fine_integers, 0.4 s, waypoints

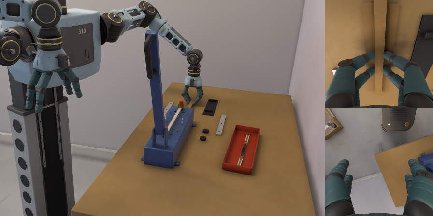R 329 -261 305, 0 0 -100, 0 100 0, 112, tips 19 -66 131, 19 66 131, -19 66 131, -19 -66 131. L 261 606 17, 0 0 -100, 94 33 0, 12, tips 18 15 130, 19 -13 130, -19 -14 130, -19 14 130. Base. Camera 1034 -813 640, -51 77 -38, 82 57 3
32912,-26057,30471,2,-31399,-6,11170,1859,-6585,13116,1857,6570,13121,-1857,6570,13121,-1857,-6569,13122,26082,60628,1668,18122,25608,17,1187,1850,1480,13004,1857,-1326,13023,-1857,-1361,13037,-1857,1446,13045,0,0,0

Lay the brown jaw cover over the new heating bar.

32899,-26048,30475,3,-31395,-15,11170,1859,-6583,13116,1857,6567,13122,-1857,6567,13122,-1857,-6567,13122,26078,60632,3439,18120,25606,18,0,1850,633,12701,1857,138,12435,-1857,119,12420,-1857,-96,12439,-2,0,0
